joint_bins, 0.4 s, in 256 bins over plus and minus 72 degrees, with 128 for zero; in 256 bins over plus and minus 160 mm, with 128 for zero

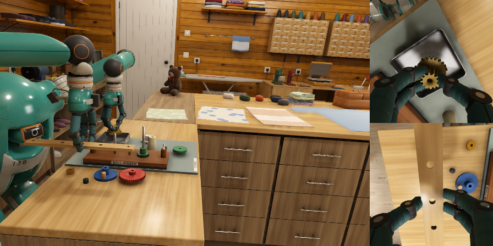R joints 150 62 -100 88 -58 92 122, 528 -148 1034, 0 0 -100, -34 94 0, 25, tips 0 -20 145, 12 22 146, -12 22 146. L joints 150 88 -100 132 -63 84 145, 371 208 961, 1 0 -100, 27 96 1, 11, tips 0 14 145, 12 -13 146, -12 -14 147. Torso joints 363. Base. Camera 998 -664 1298, -33 90 -28, 93 36 6

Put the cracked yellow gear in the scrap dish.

128 128 128 128 128 128 128 20 128 128 128 128 128 128 128 128 128 121 126 126 132 120 121 132 0 128 128 128 128 128 128 128 128 128 128 128 128 128
